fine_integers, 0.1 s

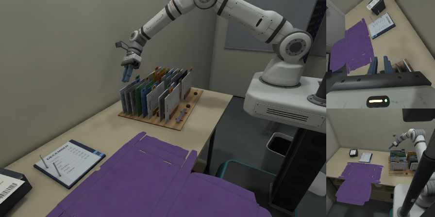R 704 314 231, -10 69 -72, 92 -22 -33, 17. Base. Camera 125 904 535, 45 -73 -51, -86 -51 -3
70414,31366,23124,-19870,-13852,-4421,1739,0,0,0

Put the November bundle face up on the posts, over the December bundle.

71541,27342,22809,-19661,-15947,-4384,1739,5,0,-1
